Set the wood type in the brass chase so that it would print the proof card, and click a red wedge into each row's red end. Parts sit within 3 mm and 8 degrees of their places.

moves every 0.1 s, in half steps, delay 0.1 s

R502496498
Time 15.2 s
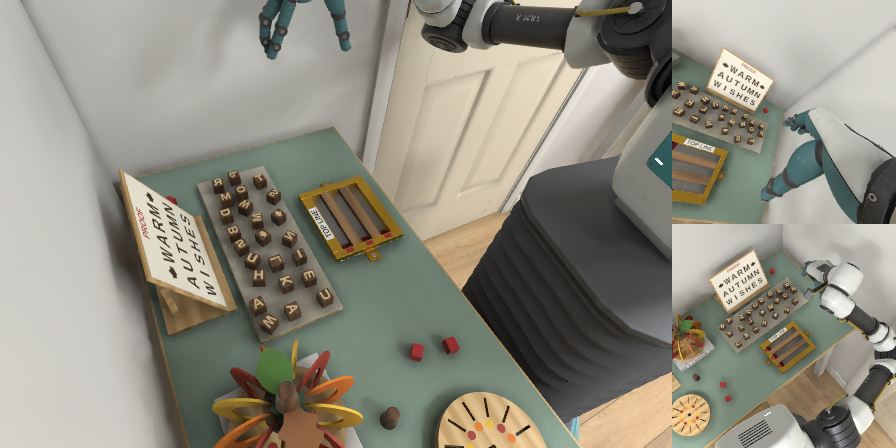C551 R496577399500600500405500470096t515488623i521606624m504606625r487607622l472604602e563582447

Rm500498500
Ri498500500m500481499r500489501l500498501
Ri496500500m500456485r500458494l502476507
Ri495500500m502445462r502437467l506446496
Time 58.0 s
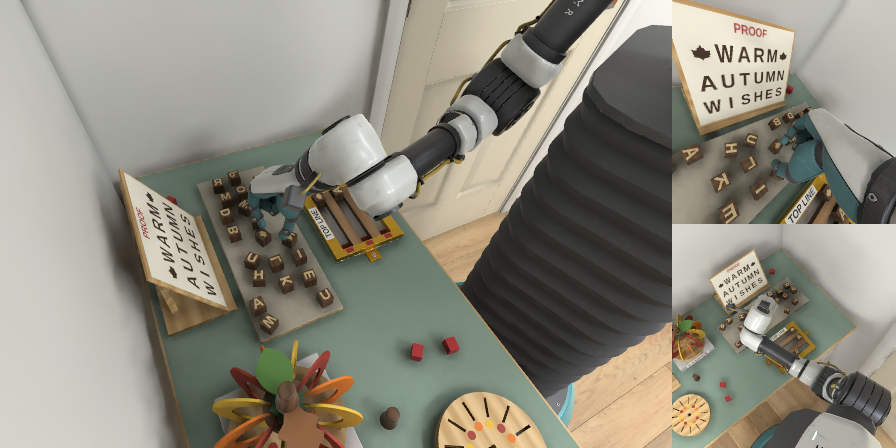C551 R482632352494599487411501545015t515526624i515568625m507544574r490540566l479539560e575589394

R470500461495480503500
R489502484
R500502498
hold
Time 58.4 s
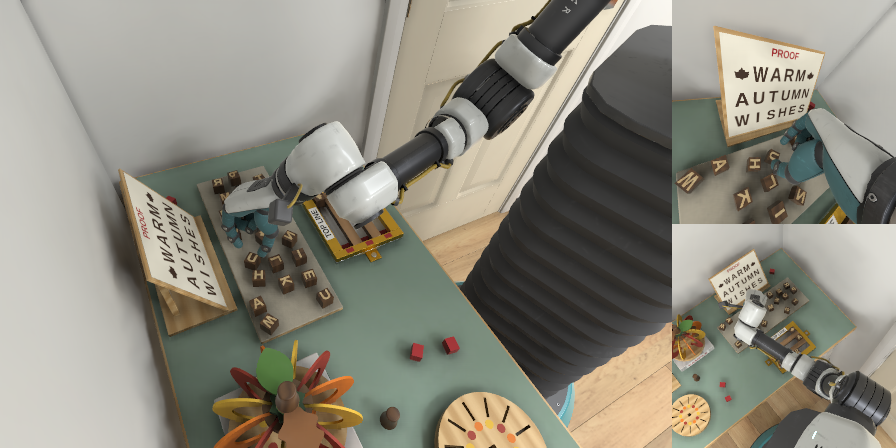C551 R476633345495599484406501534015t515526624i515568625m507544574r490540566l479539560e570587389

hold
hold
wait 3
R502496500500498500500
hold
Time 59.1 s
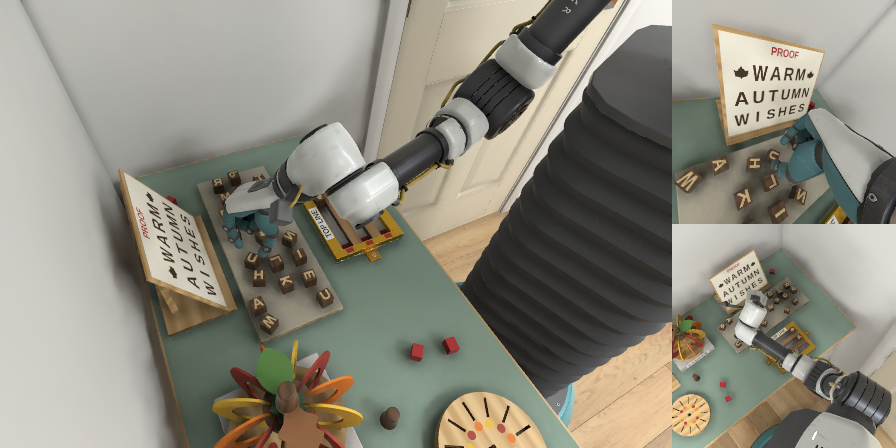C551 R476633345495598483406500534015t515526624i515568625m507544574r490540566l479539560e570587389

R502496502
hold
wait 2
R501506496
R502516491500500502500
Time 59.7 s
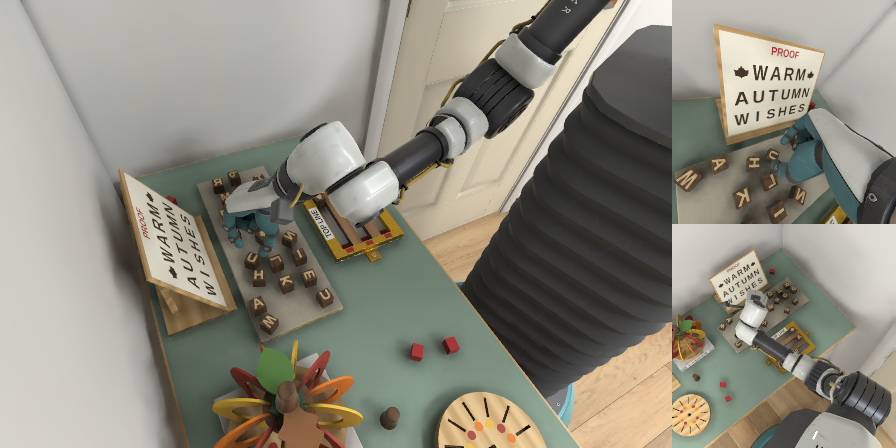C551 R477633345495598483406501533015t515526624i515568625m507544574r490540566l479539560e570587390

R503522493
R502520498
R500514500
R502508500
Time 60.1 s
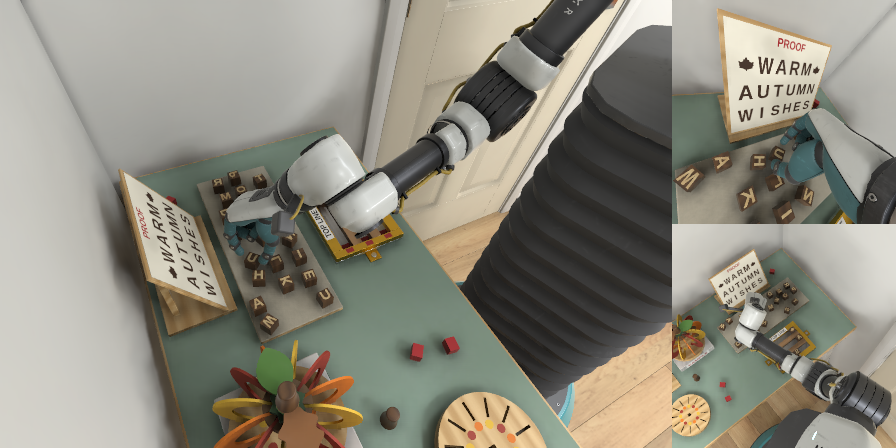C551 R476638344494598484406500533015t515526624i515568625m507544574r490540566l479539560e571588388

R502502500
hold
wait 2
R502498500t500505500i500495500
hold
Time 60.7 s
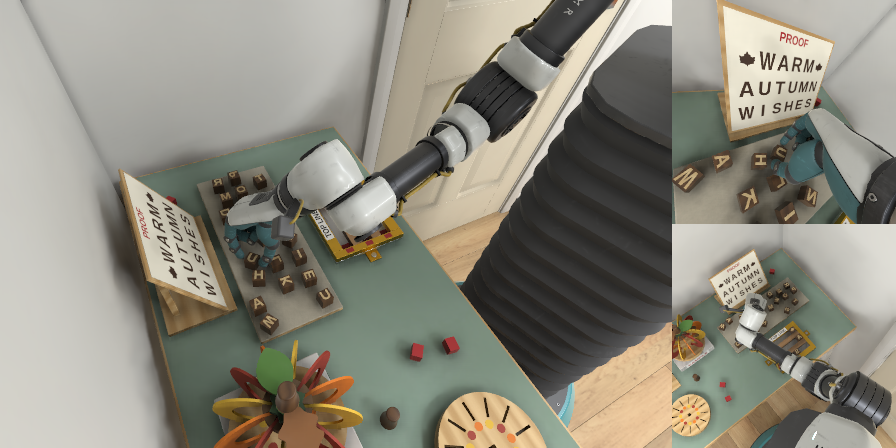C551 R476639344494598483406500533015t515526624i515568625m507544574r490540566l479539560e571588388

R502498500t500505500i500495500
Rt500505500i501495500
Rt500502500i501495500
Rt500504499i500496499
